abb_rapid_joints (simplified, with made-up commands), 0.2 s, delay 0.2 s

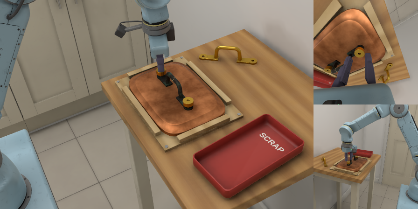R joints -2 26 7 98 -22 66 14, 559 63 75, 0 0 -100, 37 93 0, 33. Torso joints 374. Camera 198 -744 709, 29 69 -67, 89 -45 -8
MoveAbsJ [-2.2,25.9,6.9,97.7,-21.8,66.4,14.1], v10, fine, tool0;
g_MoveTo 32.8;
Set_torso [374.0];

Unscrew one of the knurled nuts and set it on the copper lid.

MoveAbsJ [-10.2,27.0,-6.0,95.9,-15.2,67.2,58.8], v300, fine, tool0;
g_MoveTo 32.3;
